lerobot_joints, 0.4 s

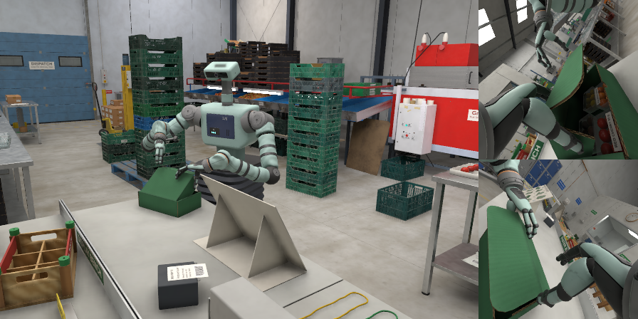R joints 40 42 -29 126 67 -88 53, 462 -95 203, 22 14 -96, 78 57 26, 67, tips 13 0 104, 17 80 107, 4 79 105. L joints 23 29 -18 111 80 -64 -19, 478 79 135, 37 -34 -86, -32 82 -47, 81, tips 13 9 104, 17 -87 105, 4 -84 105. Torso joints 319. Base. Camera 1759 1187 655, -82 -52 -24, -54 84 1
{"right_j1.pos": 39.8, "right_j2.pos": 42.5, "right_j3.pos": -29.3, "right_j4.pos": 125.8, "right_j5.pos": 66.8, "right_j6.pos": -87.7, "right_j7.pos": 53.1, "right_grip.pos": 83, "right_thumb_x.pos": 12.8, "right_thumb_y.pos": 0.1, "right_thumb_z.pos": 104.5, "right_index_x.pos": 17.2, "right_index_y.pos": 79.6, "right_index_z.pos": 106.9, "right_middle_x.pos": 3.5, "right_middle_y.pos": 79.0, "right_middle_z.pos": 105.1, "left_j1.pos": 23.5, "left_j2.pos": 28.6, "left_j3.pos": -18.0, "left_j4.pos": 111.0, "left_j5.pos": 79.6, "left_j6.pos": -64.5, "left_j7.pos": -18.8, "left_grip.pos": 100, "left_thumb_x.pos": 12.9, "left_thumb_y.pos": 9.2, "left_thumb_z.pos": 103.6, "left_index_x.pos": 17.2, "left_index_y.pos": -86.9, "left_index_z.pos": 104.7, "left_middle_x.pos": 3.7, "left_middle_y.pos": -83.6, "left_middle_z.pos": 105.3, "t1.pos": 318.7, "forward.pos": 0.0, "left.pos": 0.0, "turn_left.pos": 0.0}

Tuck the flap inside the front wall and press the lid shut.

{"right_j1.pos": 45.8, "right_j2.pos": 35.4, "right_j3.pos": -34.4, "right_j4.pos": 124.8, "right_j5.pos": 68.3, "right_j6.pos": -107.0, "right_j7.pos": 81.1, "right_grip.pos": 83, "right_thumb_x.pos": 12.8, "right_thumb_y.pos": -0.9, "right_thumb_z.pos": 104.5, "right_index_x.pos": 17.2, "right_index_y.pos": 82.2, "right_index_z.pos": 104.9, "right_middle_x.pos": 3.6, "right_middle_y.pos": 79.2, "right_middle_z.pos": 105.1, "left_j1.pos": 23.5, "left_j2.pos": 28.6, "left_j3.pos": -18.0, "left_j4.pos": 110.9, "left_j5.pos": 79.5, "left_j6.pos": -64.5, "left_j7.pos": -18.8, "left_grip.pos": 97, "left_thumb_x.pos": 13.6, "left_thumb_y.pos": 7.2, "left_thumb_z.pos": 104.8, "left_index_x.pos": 17.7, "left_index_y.pos": -82.7, "left_index_z.pos": 105.8, "left_middle_x.pos": 3.7, "left_middle_y.pos": -83.1, "left_middle_z.pos": 105.2, "t1.pos": 318.8, "forward.pos": 0.0, "left.pos": 0.0, "turn_left.pos": 0.0}
